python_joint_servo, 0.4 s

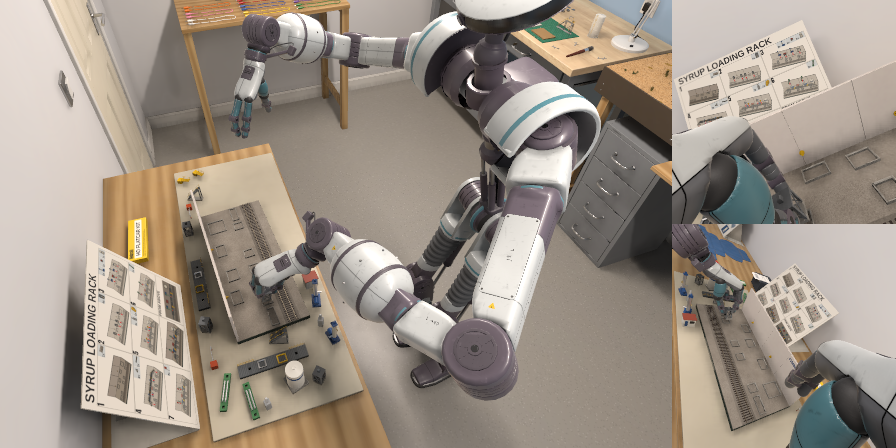R joints 35 66 -3 118 87 -82 -13, 559 -379 1163, 1 0 -100, 70 71 1, 119, tips 21 -14 152, 30 130 154, 6 130 155. L joints 80 48 -92 121 17 -73 99, 655 98 959, 23 -14 -96, -97 -16 -20, 5, tips 21 -41 153, 24 -78 155, 9 -55 82. Torso joints 542. Base. Camera 691 805 1958, -21 -64 -74, -95 32 -1
right.servo_j([0.610, 1.147, -0.058, 2.063, 1.514, -1.423, -0.233])
right.gripper.move(0.119)
right.move_thumb(0.021, -0.014, 0.152)
right.move_index(0.030, 0.130, 0.154)
right.move_middle(0.006, 0.130, 0.155)
left.servo_j([1.404, 0.838, -1.608, 2.116, 0.300, -1.267, 1.726])
left.gripper.move(0.005)
left.move_thumb(0.021, -0.041, 0.153)
left.move_index(0.024, -0.078, 0.155)
left.move_middle(0.009, -0.055, 0.082)
torso.move(0.542)
base.move(0.000, 0.000, 0.000)

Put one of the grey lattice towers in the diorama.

right.servo_j([0.609, 1.146, -0.059, 2.061, 1.513, -1.422, -0.234])
left.servo_j([1.397, 0.837, -1.610, 2.113, 0.289, -1.262, 1.731])
left.gripper.move(0.000)
left.move_thumb(0.022, -0.047, 0.152)
left.move_index(0.024, -0.072, 0.154)
left.move_middle(0.009, -0.055, 0.081)
